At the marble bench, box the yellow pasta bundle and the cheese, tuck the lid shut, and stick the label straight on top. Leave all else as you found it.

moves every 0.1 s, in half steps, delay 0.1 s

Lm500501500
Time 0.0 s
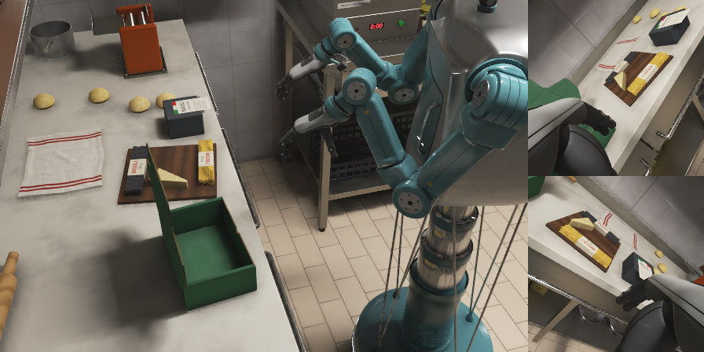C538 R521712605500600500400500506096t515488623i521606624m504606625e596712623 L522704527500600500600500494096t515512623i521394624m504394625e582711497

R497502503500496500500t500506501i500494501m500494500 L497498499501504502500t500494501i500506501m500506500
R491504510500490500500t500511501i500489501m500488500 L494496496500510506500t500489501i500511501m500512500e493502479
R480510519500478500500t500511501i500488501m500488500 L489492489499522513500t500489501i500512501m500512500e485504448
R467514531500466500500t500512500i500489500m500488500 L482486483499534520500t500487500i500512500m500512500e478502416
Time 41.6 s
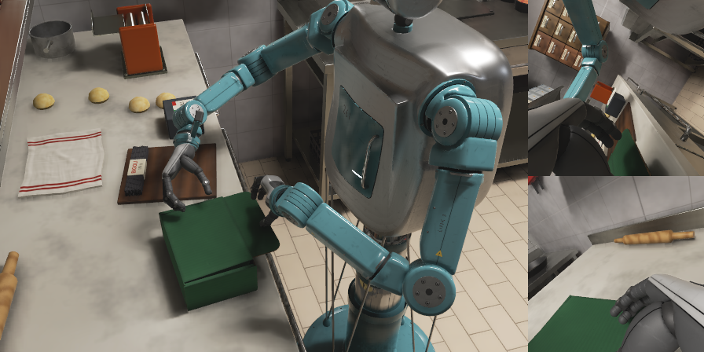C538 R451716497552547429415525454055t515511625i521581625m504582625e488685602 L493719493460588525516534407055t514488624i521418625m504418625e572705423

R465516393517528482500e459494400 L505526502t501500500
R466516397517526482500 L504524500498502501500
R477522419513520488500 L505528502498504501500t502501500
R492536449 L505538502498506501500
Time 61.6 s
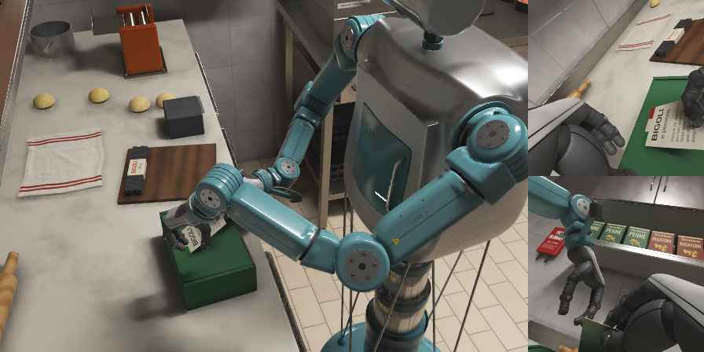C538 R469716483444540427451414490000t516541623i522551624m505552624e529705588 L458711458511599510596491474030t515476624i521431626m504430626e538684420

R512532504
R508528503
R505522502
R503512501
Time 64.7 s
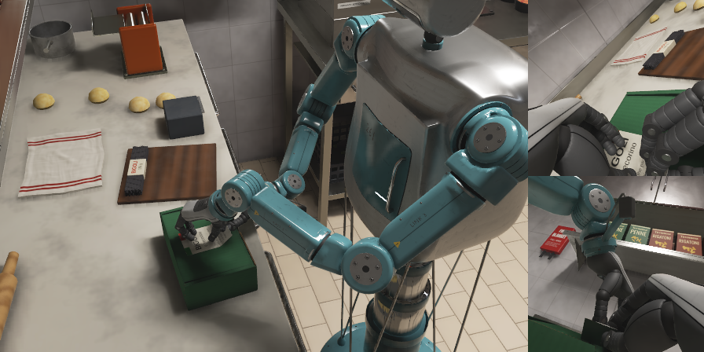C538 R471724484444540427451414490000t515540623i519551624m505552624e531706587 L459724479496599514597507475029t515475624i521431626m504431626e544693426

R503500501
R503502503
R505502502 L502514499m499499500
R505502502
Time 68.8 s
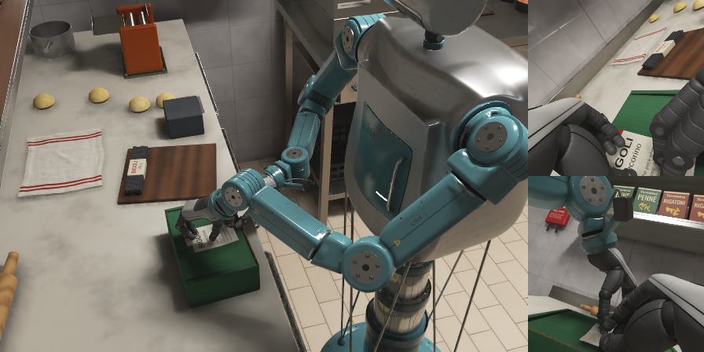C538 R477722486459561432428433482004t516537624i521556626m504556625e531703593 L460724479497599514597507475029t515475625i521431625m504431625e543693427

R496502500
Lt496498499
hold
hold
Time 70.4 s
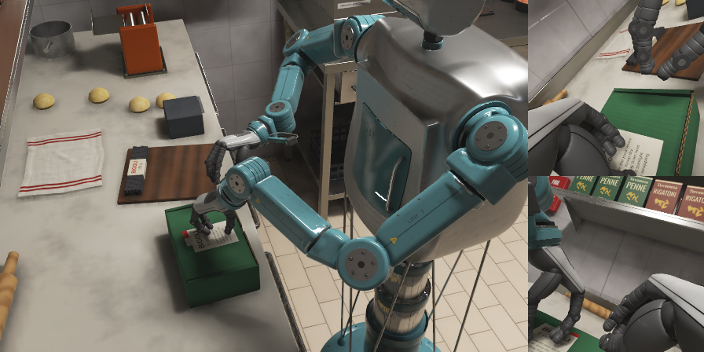C538 R468708509464571440423441477004t516537624i521556626m504556625e522677614 L468724482508599511596495472030t514476624i521431625m504431625e542691425

L504518498
L506516498501500502500
Lm501499502
L505514496501500502500
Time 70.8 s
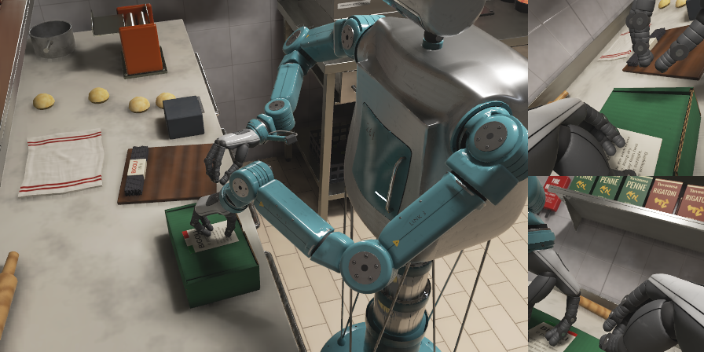C538 R468708510464572441422441476004t516537624i521556626m504556625e522677614 L468724482504599511596499472029t514476624i521431625m504431624e543692424

L504514498501498502500m500498502
L504514498501498502500
L504512498502498506500m500498503
L506512498503498507500m500497503
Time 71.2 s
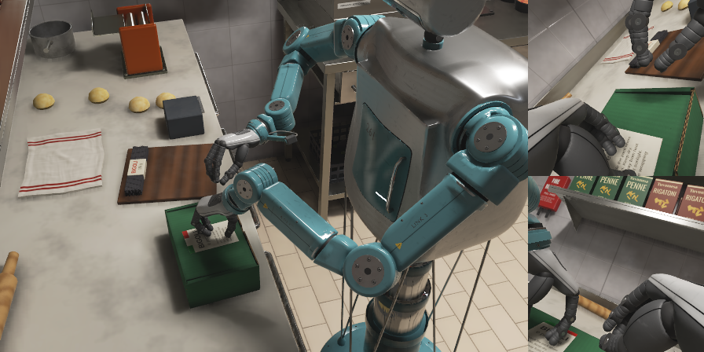C538 R468708510464572441423441476004t516537624i521556626m504556625e522677614 L468724482499599512596504473029t514476624i521431625m504432624e545694423

R499500498 L506512498504498509500t501500501
L504514498503500507500
L502514499502500506500
hold
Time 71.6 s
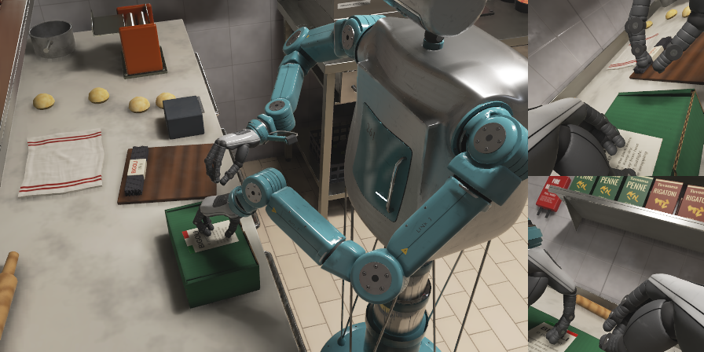C538 R469708509464572441423441476004t516537624i521556626m504556625e522677614 L469724482493599514596511473029t514474624i521431625m504429627e548696422

Lm500501499
Lt502502501
Lm500501499
hold
Lt503503500
Rt500495501i500505500m500504501 L499512498t503506500i500497500m500497499
Rt500490501i500510500m500510501 L498502501t503513500i500491500m500492500
Rt500485500i500515500m500514500 L498486501501500497500t503521500i500486500m500487500
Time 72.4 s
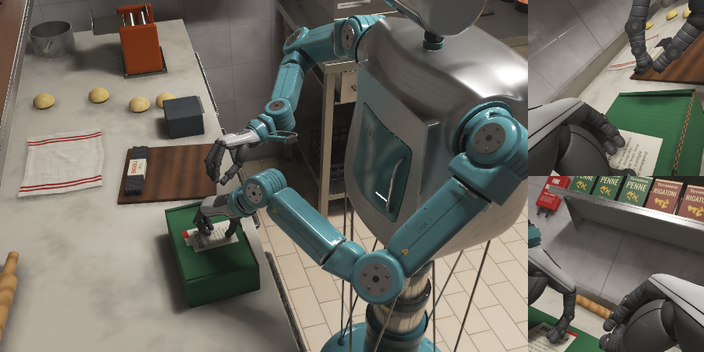C538 R468708509464572441423441476009t515535624i521559626m504559625e522677614 L468724482493599514596511473031t515475624i521429625m504429625e548696422

Rt500484500i500516500m500514500 L500462500500500496500t502523500i500488500m500489500
Rm500511500 L503444492498500494500t499510500m500493500
L516444472496500491500t498499500
L529450449497502488500t498494500
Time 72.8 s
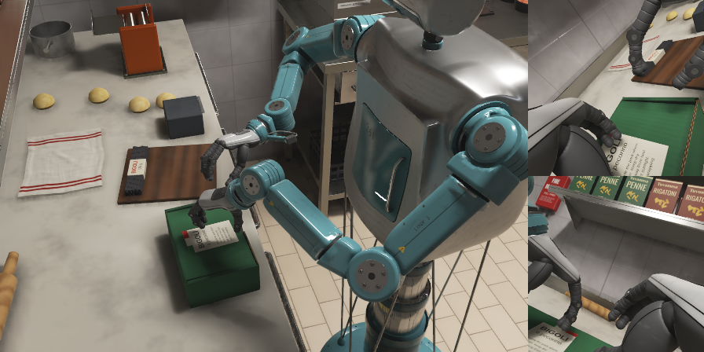C538 R468708510464572441423441476042t515518625i521576626m504575626e522677614 L469716481497599513596507473065t517496624i521416626m504416625e545692420

L543456430497502486500
L549458424496502484500
L545462430497502486500
L537468442497502488500
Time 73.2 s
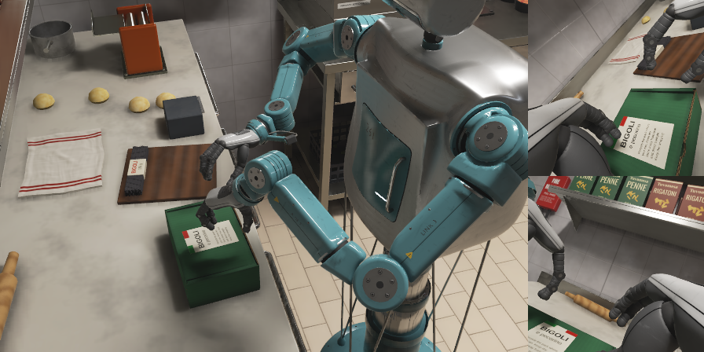C538 R468708509464572441423441476045t515517625i521577626m504577626e522677614 L478707467506599511596497472060t515491624i521416625m504416626e548689409

L526478459496502491500
L515488474498500494500
L506496489
hold
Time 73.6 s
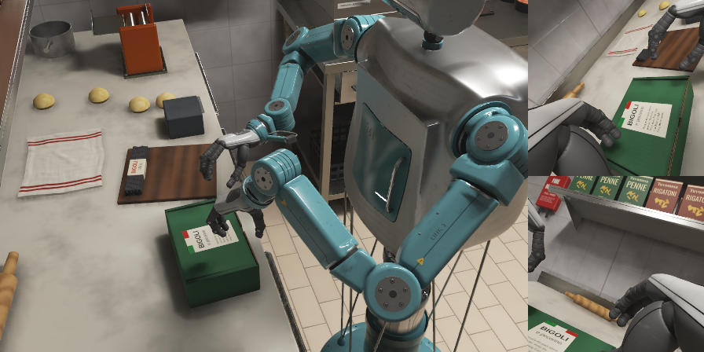C538 R468708510464572441423441476045t515517625i521577626m504577626e522677614 L483703459511599509596492472060t515491624i521416625m504416626e549687405

hold
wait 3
R503500501
hold
hold
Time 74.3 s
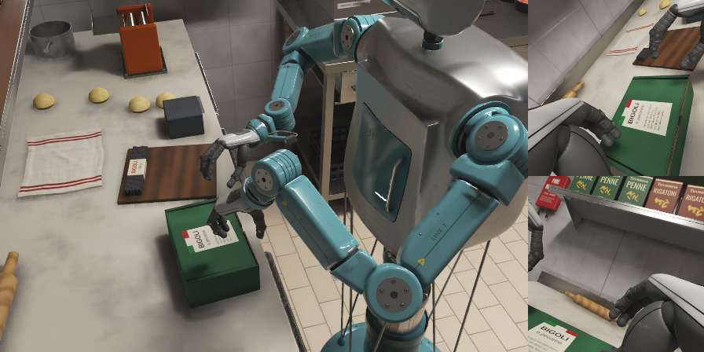C538 R469708510464572441423441476045t515517625i521577626m504577626e522677614 L484703459511599509596492472060t515491624i521416625m504416626e549687405

hold
hold
hold
hold
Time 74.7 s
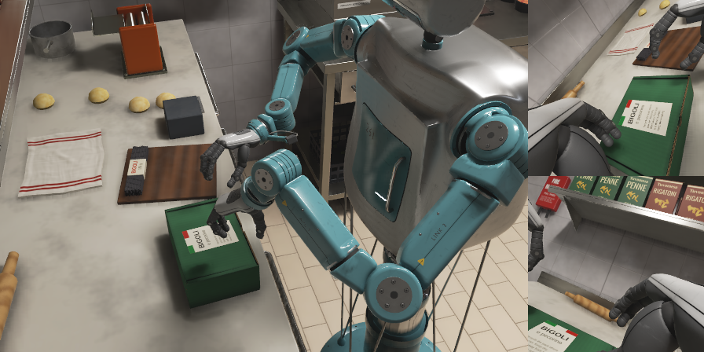C538 R469708510464572441423441476045t515517625i521577626m504577626e522677614 L483703459511599509596492472060t515491624i521416625m504416626e549687405

hold
hold
hold
hold
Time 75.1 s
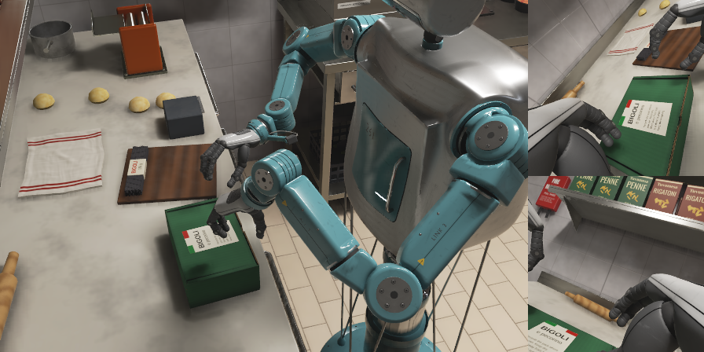C538 R469708510464572441423441476045t515517625i521577626m504577626e522677614 L483703459511599509596492472060t515491624i521416625m504416626e549687405

done
